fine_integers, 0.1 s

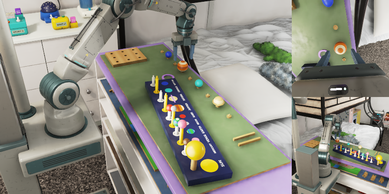R 662 143 89, 0 1 -100, 98 -20 0, 68. Base. Camera -49 -999 754, 34 76 -56, 91 -42 -1
66230,14323,8911,-24318,-19805,-38,6832,0,0,0

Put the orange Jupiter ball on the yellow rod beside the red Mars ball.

66239,14337,6698,-24313,-19802,-23,6832,-4,-1,-2
